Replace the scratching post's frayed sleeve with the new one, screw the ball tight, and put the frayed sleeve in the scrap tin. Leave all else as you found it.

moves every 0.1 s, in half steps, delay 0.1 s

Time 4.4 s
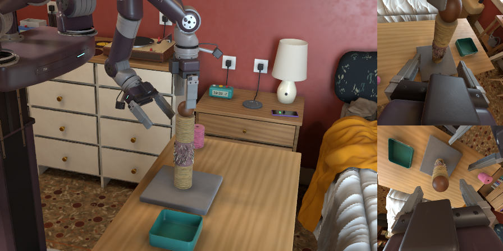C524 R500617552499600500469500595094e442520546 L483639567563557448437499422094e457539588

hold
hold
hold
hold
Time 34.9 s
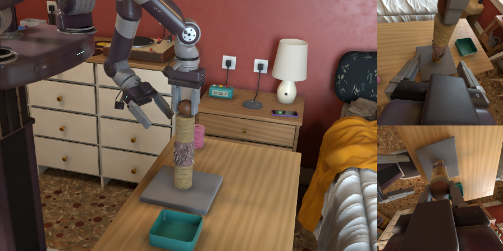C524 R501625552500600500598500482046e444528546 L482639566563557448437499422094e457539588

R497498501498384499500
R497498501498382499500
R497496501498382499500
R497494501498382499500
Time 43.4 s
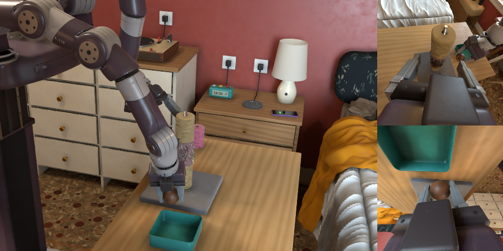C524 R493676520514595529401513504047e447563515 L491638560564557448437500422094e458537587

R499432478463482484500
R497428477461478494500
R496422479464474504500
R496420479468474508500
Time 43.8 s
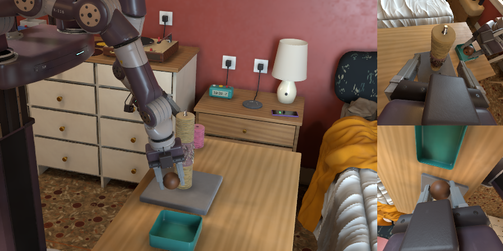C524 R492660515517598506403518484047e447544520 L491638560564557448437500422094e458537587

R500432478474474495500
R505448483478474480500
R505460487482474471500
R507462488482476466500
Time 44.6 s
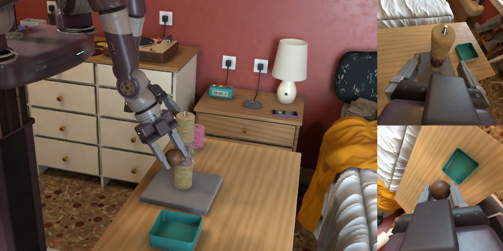C524 R495641508554583486427538444047e441527522 L491638560564557448437500422094e458537587

R505464489475482468500
R505464489472484469500
R505464489472486469500
R505464489472486469500
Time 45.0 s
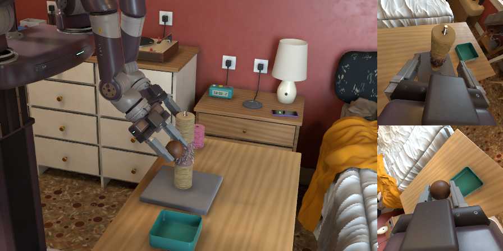C524 R497633505574565480445540427047e439528521 L491638560564557448437500422094e458537587

R503462488469488470500
R503462488467490469500
R503462488467490469500
R503462488466492468500 L501498498
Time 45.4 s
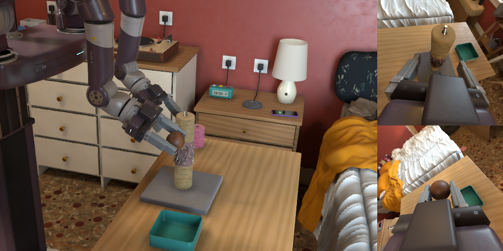C524 R498625503588541475460532414047e439532520 L491638560564557448437500422094e458537587

R500462489465494470500 L514498488
R500462489465496470500 L529498477
R501460487465498470500 L546496467
R500462489464500472500 L554496460
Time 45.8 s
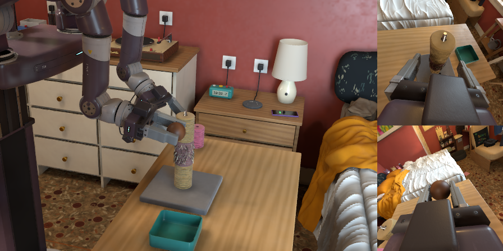C524 R498616500595513471469516406047e439540518 L497638555564557448437500422094e459537586

R499462491464502472500 L549496462
R497466492468502473500 L535496474
R497480497481502483500 L518494488
R498492499 L503496497
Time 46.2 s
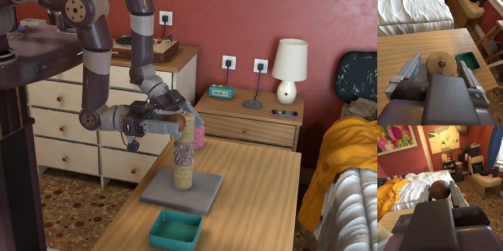C524 R498610498595491469469501405047e440547517 L506638548564557448437500422094e461537585

Re480508507
R497498501498500499500
hold
hold
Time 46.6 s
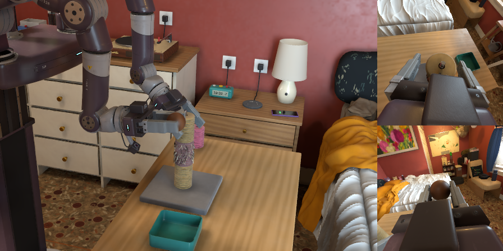C524 R498610498595490469469500405047e439547517 L506638548564557448437500422094e461537585

hold
hold
R499498502
R501498503 L498498504
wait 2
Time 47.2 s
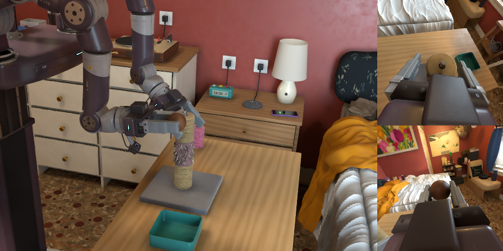C524 R498610498595490469469500405047e439547517 L506638549564557448437500422094e461537585

hold
L497498501500500500460
L497498501500500500460
L497498501500500500460
L497498501500500500490
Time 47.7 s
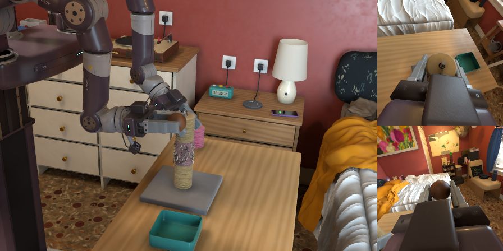C524 R498610498595490469469500405047e439547517 L506638548564557448437500422059e461537585

L499498502500500500490
L499498502500500500490
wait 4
Re485502505 L497488501e501500498
L497468501e494472504
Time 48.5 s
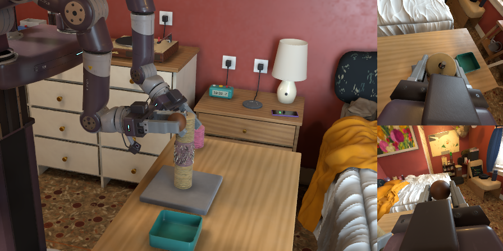C524 R498610498595490469469500405047e438547518 L506637548564557448437500422059e461536585

L497440501
L500412500
L500404500
L500404500
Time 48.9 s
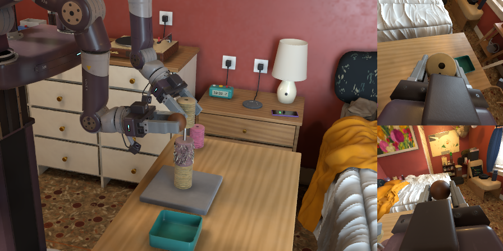C524 R498610498595490469469500405047e438547518 L506621549564557448437500422059e456521589

L503420514500496500500
L509440541500490500500
L518472566500484500500
L524508586500480500500
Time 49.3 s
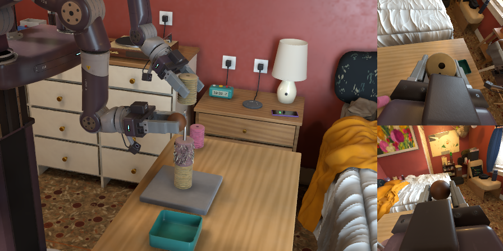C524 R498610498595490469469500405047e438547518 L507608556567558453442500418059e451510597

L524544588500480500500
L518570577501482498500
L514584565501484498500
L510592554500484500500
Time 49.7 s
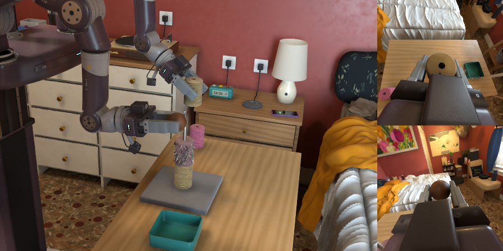C524 R498610498595490469469500405047e438547518 L513622573572557462453500412059e461521600

L507594551500486500500
L507594551500488500500
L507594551500488500500
L507594551500486500500
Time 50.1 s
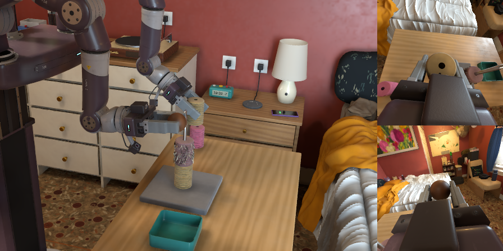C524 R498610498595490469469500405047e437547518 L515643583576557468462499408059e469541602

L506594552502486501500
L507594551502486501500
L505592545500488500500
L503590540500490500500
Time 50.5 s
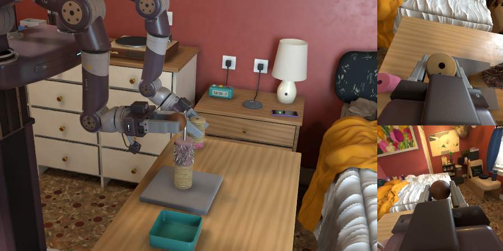C524 R498610498595490469469500405047e437547518 L518663593578557476471500404059e473562607

L501586529502492501500
L498578514
L495562507
L495542502
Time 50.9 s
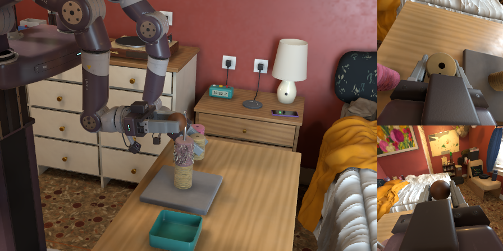C524 R498610498595490469469500405047e437547518 L519680597579557479474500403059e472579610

L496524500
L496508500
hold
hold
L497500501500500500535
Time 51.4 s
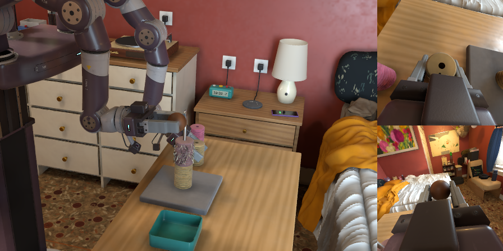C524 R498610498595490469469500405047e438547518 L519683597579557479474500403059e472582610

hold
hold
hold
hold
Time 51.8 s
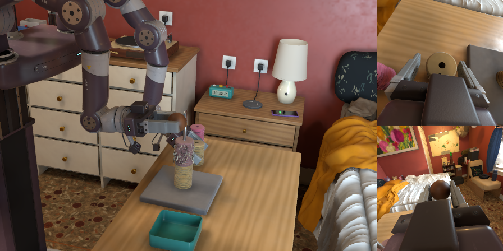C524 R498610498595490469469500405047e438547518 L518684597579557479474500403094e472582610

hold
L496496500
L483482504
L469464507
L453442508
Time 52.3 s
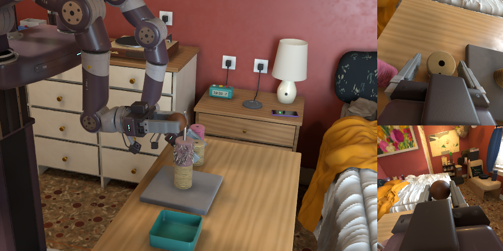C524 R499610498595490469469500405047e438547518 L515680598579558479474500403094e472578610

L440428503498504499500
L436428477498512499500
L438436446501520498500
L445450418501526498500
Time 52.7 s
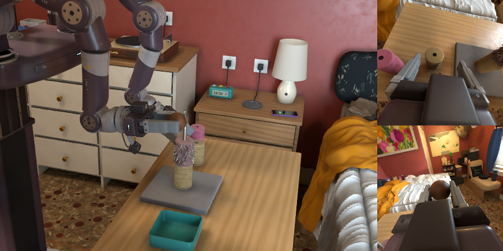C524 R498610498595490469469500405047e438547518 L502665593577558473466500406094e469565605

L452462402498532499500
L457468397498534499500
L464470396500532500500
L487474397500528500500
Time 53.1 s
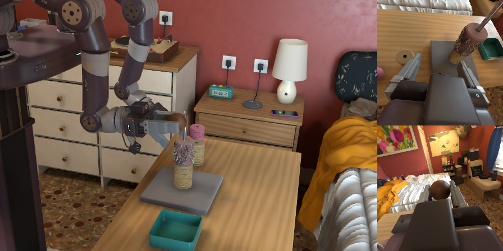C524 R498610498595490469469500405047e438547518 L493658572569558456446500416094e463557591

L512478399498522499500
L541486413498514499500
L560494434
L556496454
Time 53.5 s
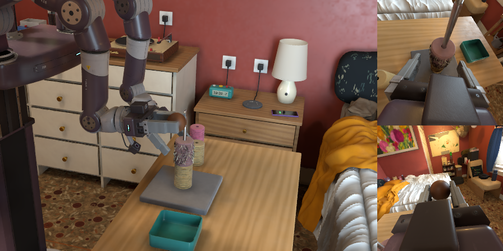C524 R498610498595490469469500405047e438547518 L500656553564557449437500422094e462554584

L538496471
L517496485
hold
hold
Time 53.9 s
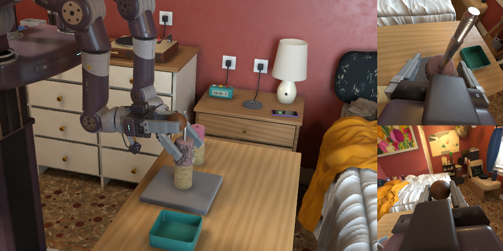C524 R498610498595490469469500405047e437547518 L506655549564557448437500422094e463554584

hold
L499498502500500500460
L500498500500500500460
L500498500500500500460
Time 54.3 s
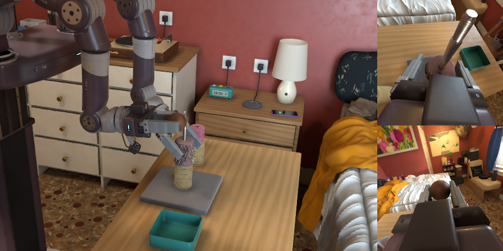C524 R498610498595490469469500405047e438547518 L506655548564557449437500422059e463554584

L497498501500500500460
L497498501500500500490
L497498501500500500490
L499498502500500500490
hold
L497494501
L497476501
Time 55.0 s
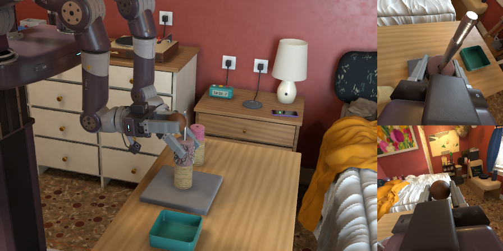C524 R498610498595490469469500405047e438547518 L506655548563558449437500422059e462553584

L499454502
L499426502
L498402499
L498392499
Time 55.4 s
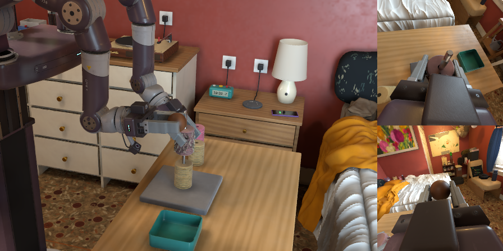C524 R498610498595490469469500405047e438547518 L505640549563558449437500422059e460539585

L500390500
L502392501
L502394501
L501404503
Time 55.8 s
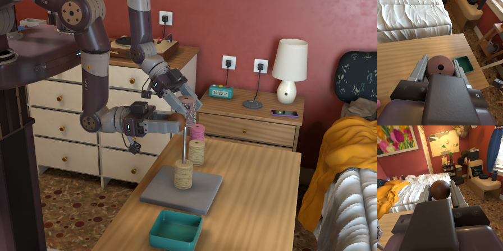C524 R498610498595490469469500405047e438547518 L505617549564558449437500422059e453517591

L507416509500496500500
L529448538501488498500
L551482569501480498500
L561516582498476499500
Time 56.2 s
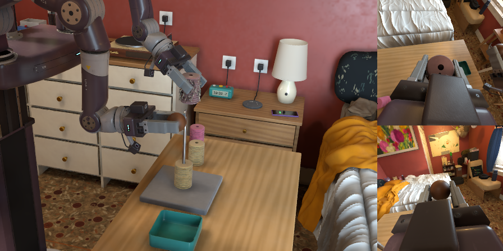C524 R498610498595490469469500405047e438547518 L511606556568558454443500418059e451509598

L561540582500476500500
L554556577501478498500
L548568572501480498500
L542572570500480500500
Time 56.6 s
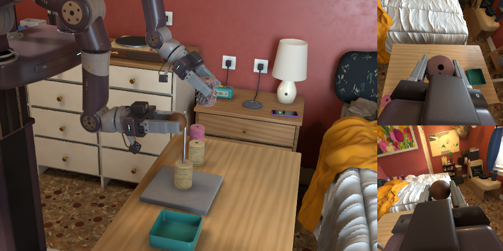C524 R499610498595490469469500405047e438547518 L524617573574557465457500410059e461519602

L542574570500480500500
L543574568500482500500
L543576568500482500500
L543576568501482498500
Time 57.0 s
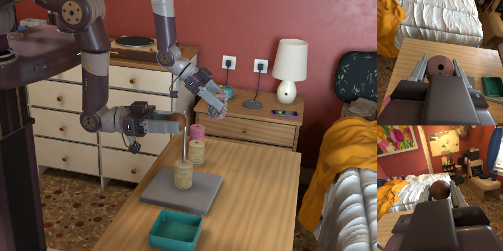C524 R498610498595490469469500405047e437547518 L535634587578558475470499405059e472534607

L541574567501482498500
L541574567500482500500
L541574567502484501500
L541574567502484501500
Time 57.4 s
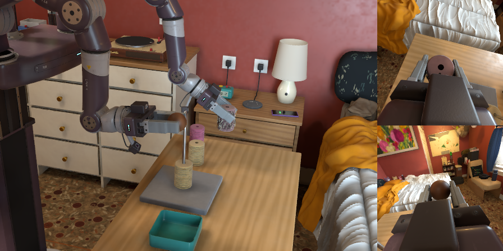C524 R498610498595490469469500405047e437547518 L545651601580557485482500402059e478552614

L540574565500484500500
L536576559500486500500
L527576548501490498500
L514574530501494498500
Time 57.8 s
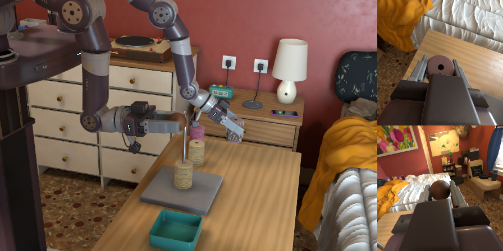C524 R498610498595490469469500405047e437547518 L554668613582557493491500400059e481571620

L503570514
L497554503
L494534500
L496516500
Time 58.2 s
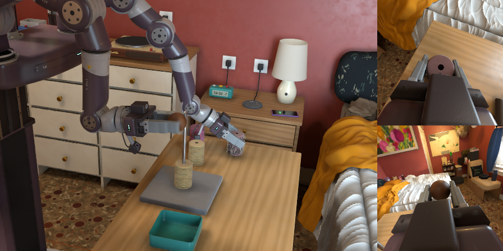C524 R498610498595490469469500405047e437547518 L555680615582557494492500400059e479584621

hold
hold
hold
L498500499500500500535
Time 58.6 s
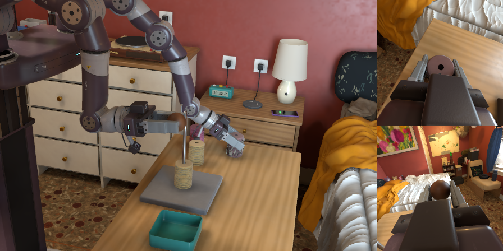C524 R498610498595490469469500405047e438547518 L555681615582557494492500400059e478585621

hold
hold
hold
L496498500
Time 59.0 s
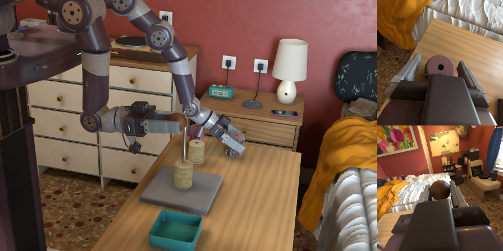C524 R499610498595490469469500405047e437547518 L555681615582557494492500400094e478585621

hold
L496496500
L487480499
L478462501
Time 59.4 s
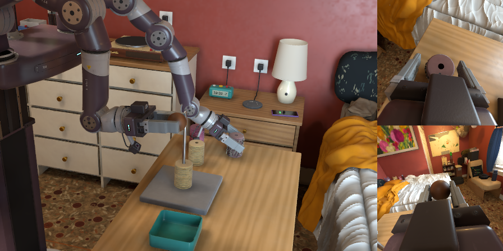C524 R499610498595490469469500405047e437547518 L554680615582557494492500400094e479583621

L462442503
L448430506500498500500
L432436513
L417456522500496500500
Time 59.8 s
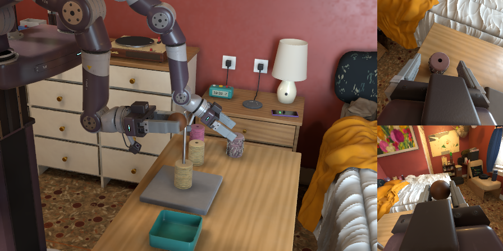C524 R498610498595490469469500405047e438547518 L542667617582557494493500400094e479566622

L410482529500494500500
L406504532500492500500
L405514534501492498500e490516518
L405514536501492498500
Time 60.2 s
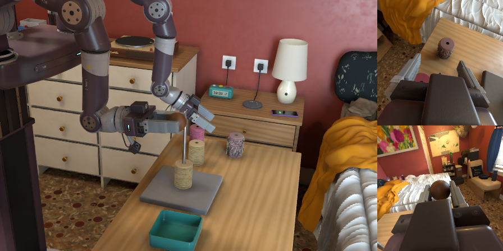C524 R498610498595490469469500405047e438547518 L522666624582558499498500400094e476564625

L405516536500490500500
L408516533500488500500
L426510527499490497500
L447506519501492498500
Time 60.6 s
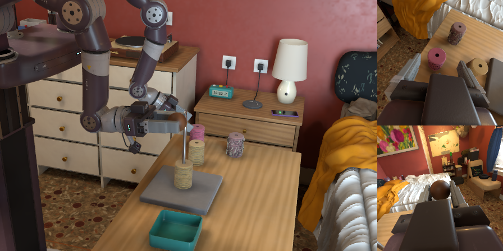C524 R498610498595490469469500405047e438547518 L504669631582557504505500400094e472569630

L472504510
hold
hold
hold
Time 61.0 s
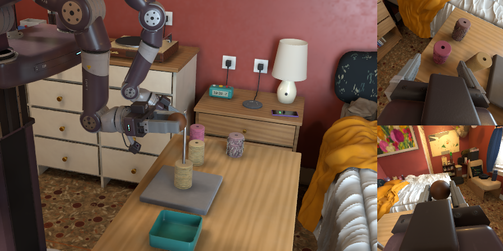C524 R499610498595490469469500405047e438547518 L501670632582557506507501400094e471571630

hold
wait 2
L511510500
L528522501
L546534500500502500500
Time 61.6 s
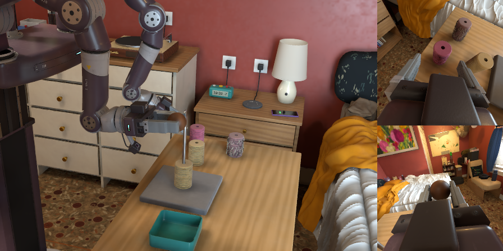C524 R498610498595490469469500405047e438547518 L504672632582557506507501400094e472573630

L556544500
L554538501
L545528502
L536520502
